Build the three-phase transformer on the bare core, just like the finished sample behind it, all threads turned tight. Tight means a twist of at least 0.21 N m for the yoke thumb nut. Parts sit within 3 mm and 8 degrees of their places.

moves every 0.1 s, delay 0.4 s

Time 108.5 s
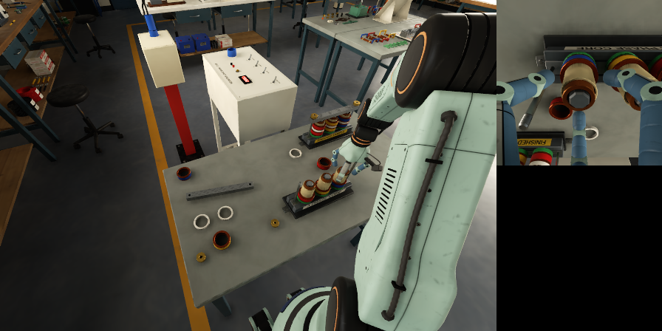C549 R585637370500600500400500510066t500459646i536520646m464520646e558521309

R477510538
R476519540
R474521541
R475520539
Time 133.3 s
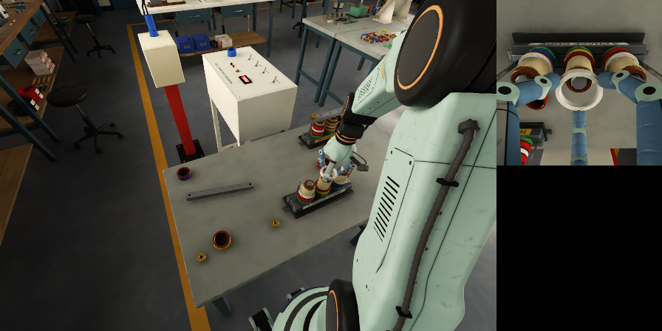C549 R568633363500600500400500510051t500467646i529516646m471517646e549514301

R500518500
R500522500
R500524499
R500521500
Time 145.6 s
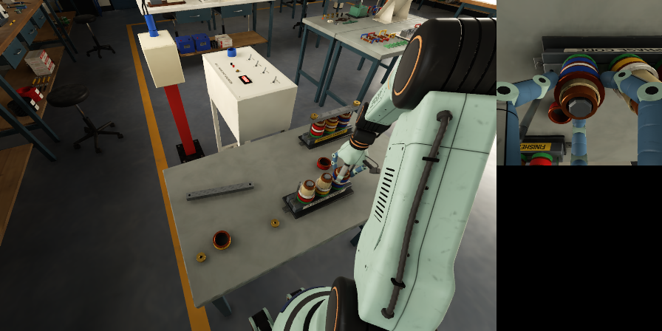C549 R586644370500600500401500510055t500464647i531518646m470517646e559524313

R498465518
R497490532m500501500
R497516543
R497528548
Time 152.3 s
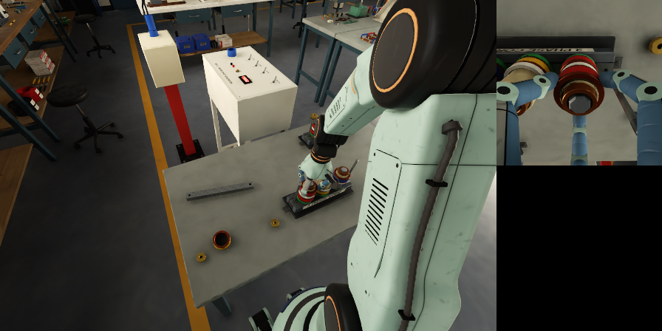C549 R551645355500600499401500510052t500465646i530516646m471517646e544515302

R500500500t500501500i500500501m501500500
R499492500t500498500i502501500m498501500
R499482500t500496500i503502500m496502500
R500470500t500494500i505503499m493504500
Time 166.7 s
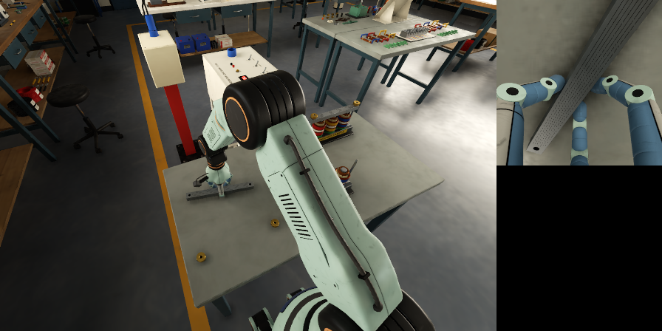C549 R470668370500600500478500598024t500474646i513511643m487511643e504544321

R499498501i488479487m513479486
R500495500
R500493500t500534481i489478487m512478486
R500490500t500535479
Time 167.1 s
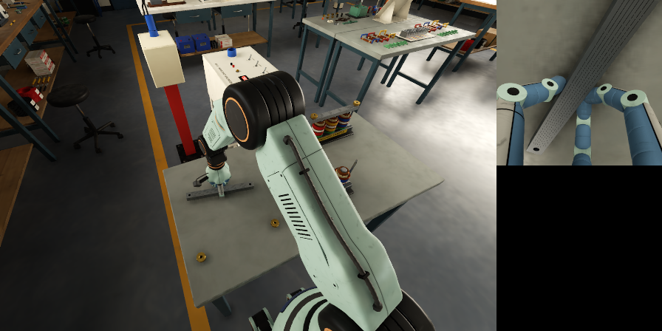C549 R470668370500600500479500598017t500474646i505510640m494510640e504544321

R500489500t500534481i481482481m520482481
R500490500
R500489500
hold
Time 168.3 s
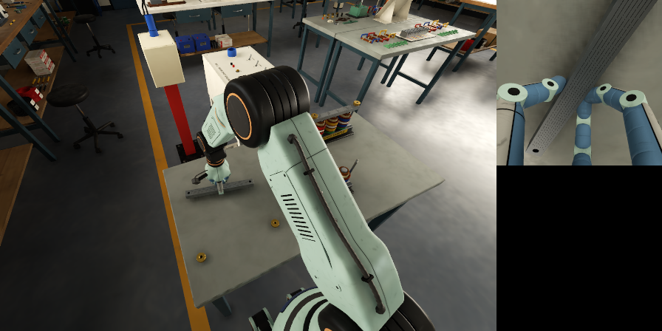C549 R470665370500600501479499598017t500475646i505510641m494510641e505541319

R501500500
hold
hold
R500501499t500518493i489490492m511490492
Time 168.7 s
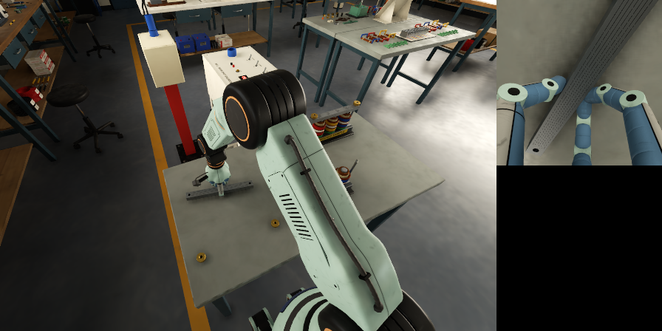C549 R470668370500600500478500598017t500475646i505511640m494510641e504543321

Rt500499500i499500500m501500500
Rt500498500i502501500m498501500
Rt500496500i503502500m497502500
Rt500492500i513505502m488505502
Rt500490500i517506504m483506504
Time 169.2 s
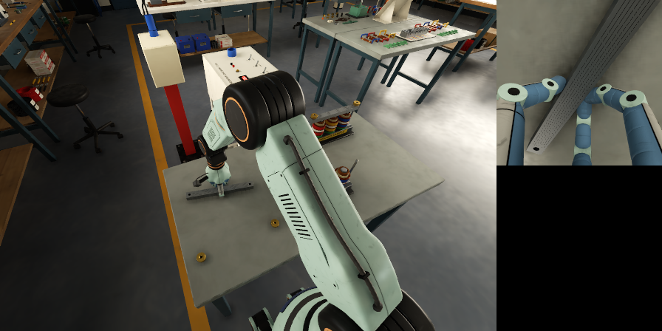C549 R470668370500600500478500598018t500474646i505511641m494511641e504544321

Rt500490501i519504505m482504505
Rt500492500m488501503
Ri507500502
R499501500t500501500i501498501m499498501
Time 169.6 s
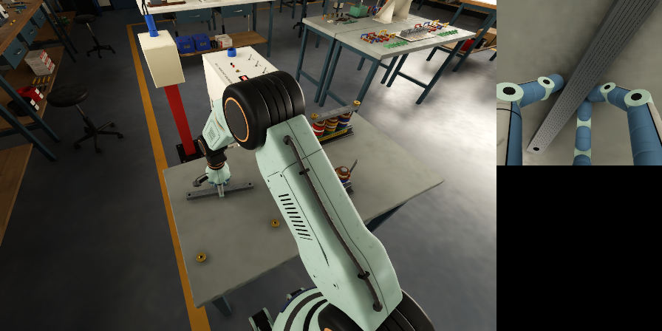C549 R470668370500600500478500598035t500467646i515515643m484515643e504544321

R498502500t500512498i490492497m510493497
Rt500524493i477485489m523486489
Rt500530488i468481480m532481480
Rt500496502i512506503m488506503
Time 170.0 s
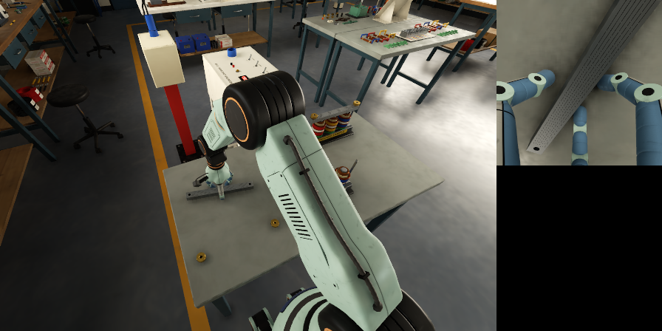C549 R470668370500600500478500598052t500460646i526516646m474516646e504544321

Rt500492504i523509508m477509508
Rt500491504i529512509m471512509
Rt500492503i516506503m484506503
Rt500511500i493495501m507495501
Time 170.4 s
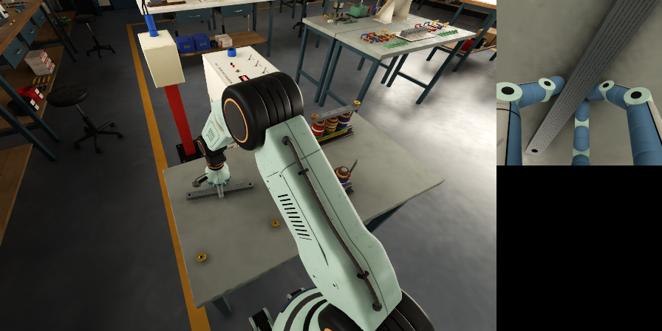C549 R470669370500600500478500598018t500473643i507510639m493510639e504544321

Rt500514499i490493500m509494500
Rt500515499m510494500
Rt500503499
Rt500513494i486492493m514492493
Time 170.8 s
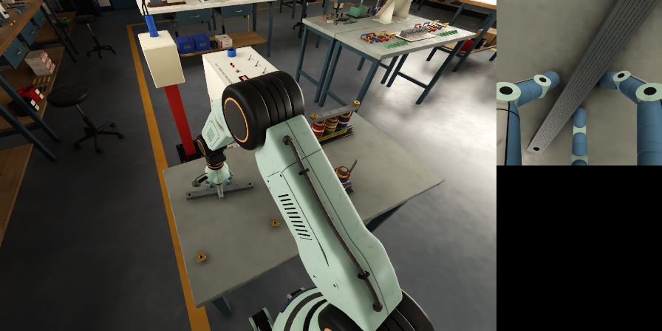C549 R469668370500600500478500598053t500466648i530518647m470518647e504544321

Rt500525487i473483482m527484482
Rt500534480i466479473m534479473
Ri476479479m524480480
Rt500534481i485479486m514479487
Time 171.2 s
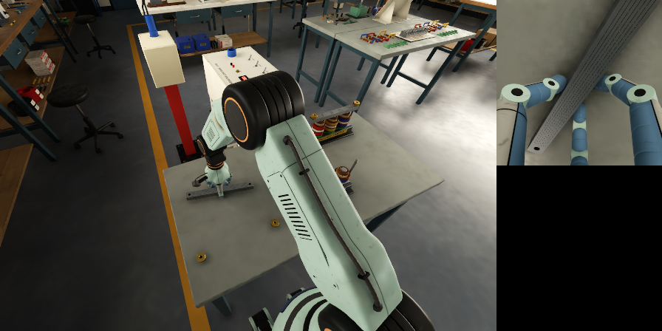C549 R469668370500600500478500598033t500474647i520513646m480513646e504544321

Ri486478486m513478487
R500500501t500534480i487477486m513477487
R500497500
R500495500i488476486m511477487
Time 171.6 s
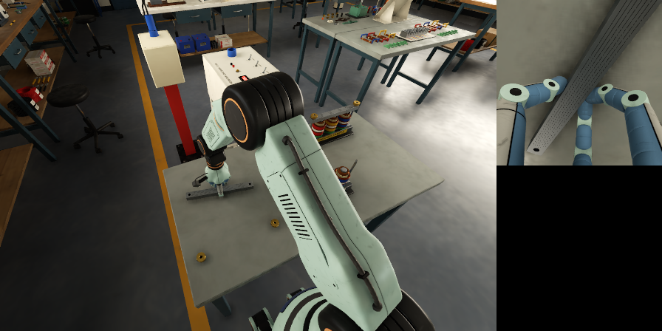C549 R470668369500600499478501598017t500476646i506512640m494512640e503544321

R500492500501500500500
R500489500t500535479i489476486m510476487
R500489500
R500492500i491475486m509476487
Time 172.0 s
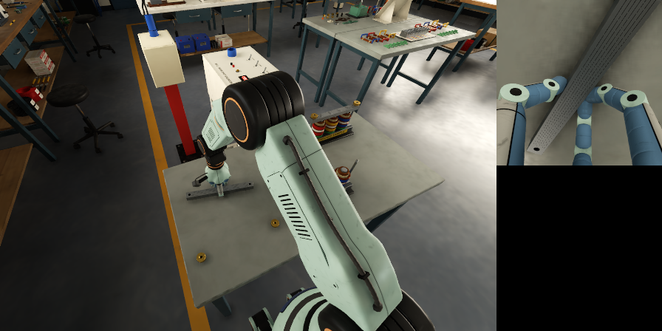C549 R470668369500600499479501598017t500476646i506511641m494511641e504544321

R499491500t500536478m508475487
R500492500i492475487m507475488
hold
Ri494474488m505475489
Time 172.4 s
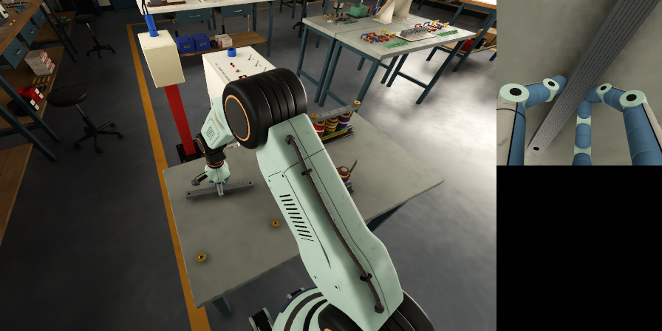C549 R470666369500600500478500598017t500475646i506511641m494511641e504542320

hold
R500496500t500537477i495474488m504474489
R500494500i496473488m503474489
R500490500
R502484499
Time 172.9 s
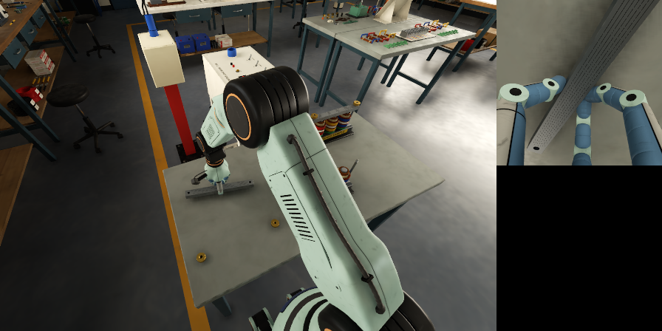C549 R470665369500600500479500598017t500475647i506510641m494510641e505541319

R504478498
R509470498
R514466497
R521463496499499500500t500538476i496474489m503474490
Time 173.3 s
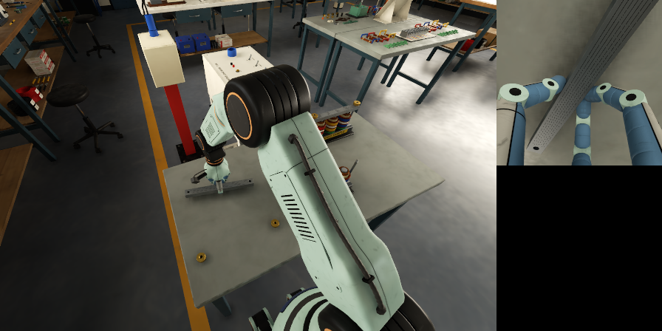C549 R470662369500600500479500598017t500475647i506510641m494510641e505539318

R527464494499498500500
R534467493500498500500
R538472492500498500500
R541476491499497500500
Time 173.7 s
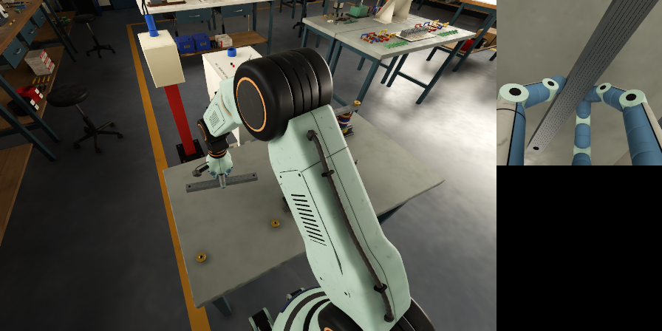C549 R476649368500600500478500598017t500475647i506510642m494510641e511531313

R543478491499497499500
R545479491499497499500
R545480491500497500500
R545481491500497500500
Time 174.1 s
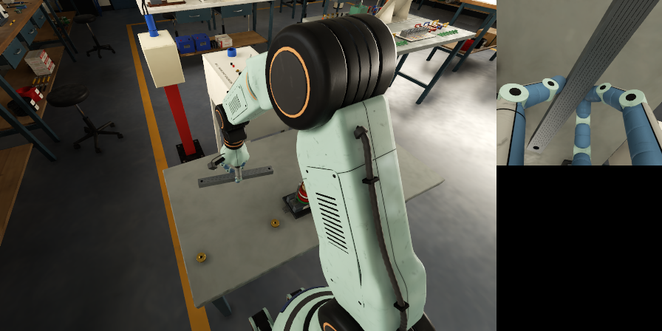C549 R489639365499600500475499597017t500475647i506510642m494510642e519523307

R545480491499497499500
R545480491499497499500
R545480491500497499500t500538475i497474490m502474490
R546480490500497499500
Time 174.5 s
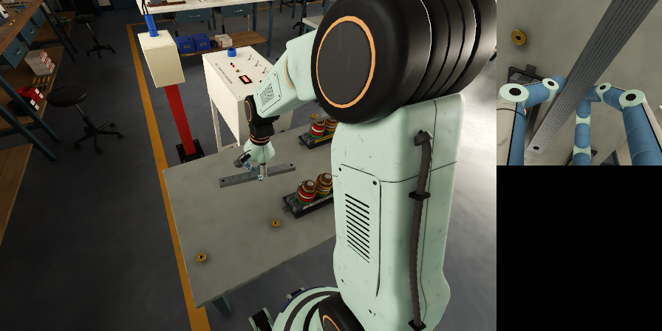C549 R511631361499600500470499595017t500475647i507510642m494510642e531513297

R545480490500497500500
R544481491499498500500
R545483491499497499500
R543488492
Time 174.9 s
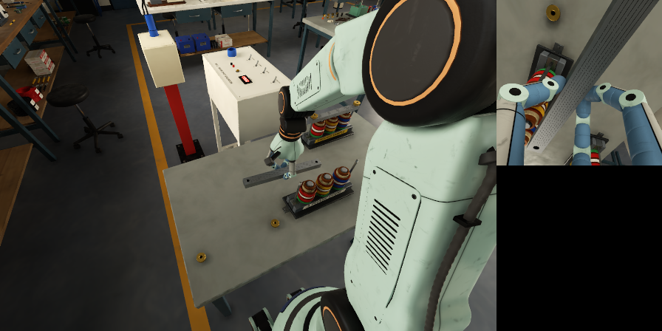C549 R531623356500600500465500594017t500474647i506510642m493510642e538509288

R539494492500498499500
R533501493500498499500
R526506495500498499500
R518510497
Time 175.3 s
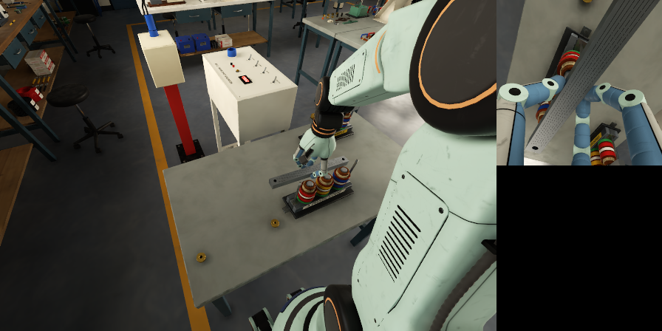C549 R550618352499600500462500592017t500474647i507510642m493510642e542506282

R511510498499499499500
R506507499
R502504499
hold
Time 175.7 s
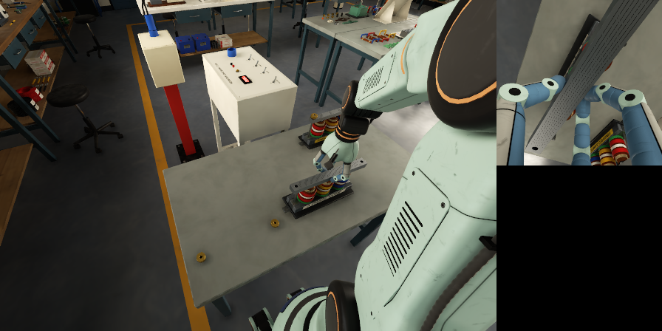C549 R562621350500600500459500591017t500474647i506510642m493509642e544507284

hold
hold
hold
R502497507
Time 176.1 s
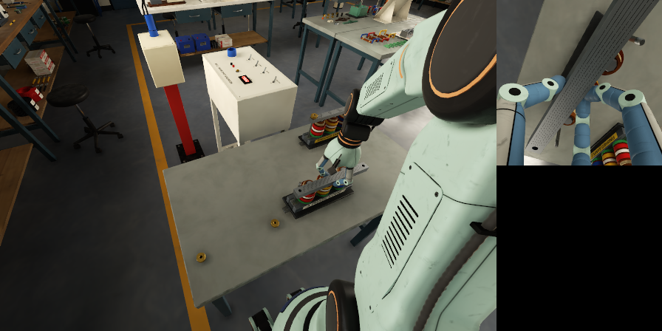C549 R563624350500600500459500591017t500474647i506510642m493509642e545508286

R505497514
R507497522500499500500
R508498525
R507501523
R506503519
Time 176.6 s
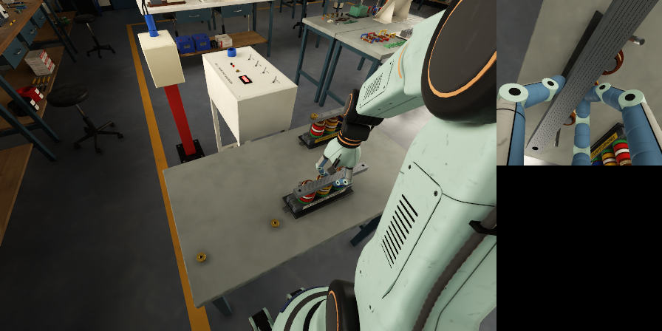C549 R564624352500600500459500591017t500474647i506509642m493509642e546508288

R503504510
R501504503
R500504500
R500503499
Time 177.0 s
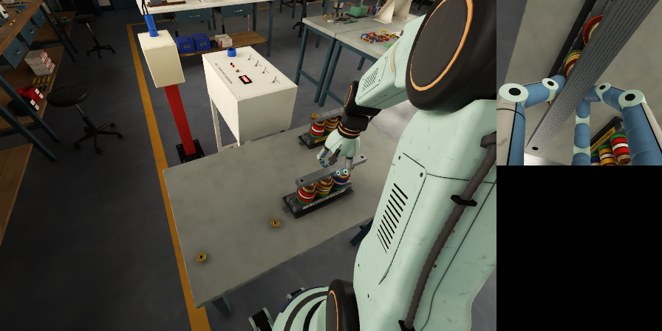C549 R567625361500600500458500591017t500474647i506510642m493509642e548511295

R500501499500499500500
hold
hold
hold
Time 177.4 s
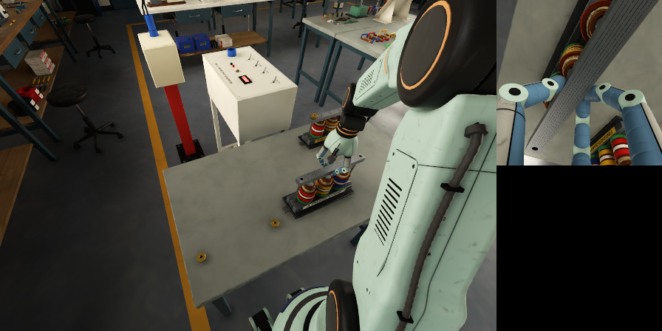C549 R568629364500600500458500591017t500474647i507510642m493509642e549513299

hold
R500494500
R500493500
hold
hold
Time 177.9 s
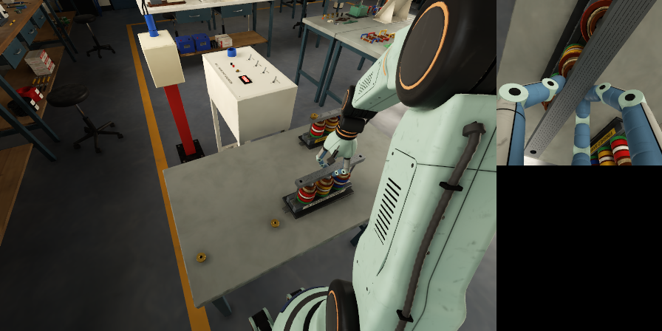C549 R568629364500600500458500591017t500474647i507510642m493509642e549513299

hold
R499499499
R499501499
R499501499
hold
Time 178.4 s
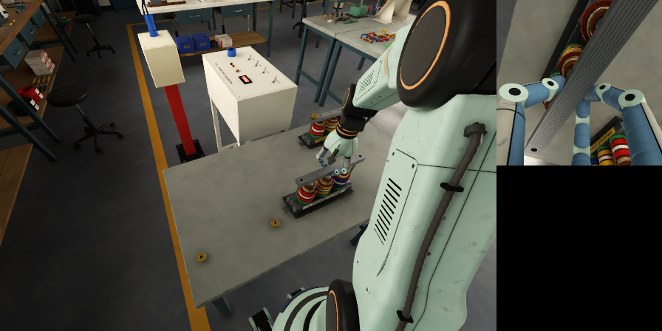C549 R568629364500600500457500590017t500474647i507510642m493509642e549513299

hold
hold
R500495499
R500493499
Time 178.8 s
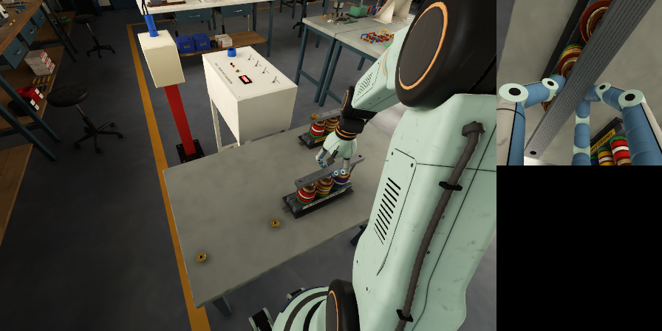C549 R567630364500600500457500590017t500474647i507510642m493509642e549513299

R500493500
hold
R500496500
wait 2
R499499499500499500500
